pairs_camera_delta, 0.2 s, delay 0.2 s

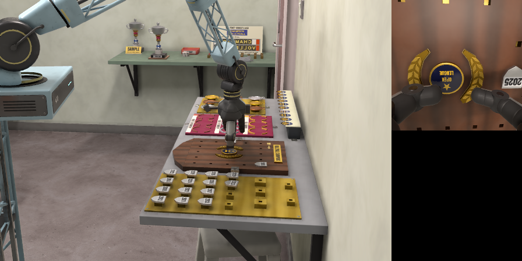R 133 47 1841, 2 93 36, 15 -36 92, 39, tips 0 -32 157, 30 124 158, 0 30 160, -30 120 161. Base. Camera 651, 0 -95 -30

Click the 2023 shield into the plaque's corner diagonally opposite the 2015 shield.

position x=-6 y=+29 z=-97 rotation rx=+0.2 ry=+2.0 rz=+0.9 grip=-1 thumb thumb_x=+0 thumb_y=-1 thumb_z=+1 index index_x=+0 index_y=+2 index_z=-2 middle middle_x=+0 middle_y=+0 middle_z=+0 ring ring_x=+0 ring_y=+3 ring_z=-3 | base forward=+0 left=+0 turn_left=+0.0
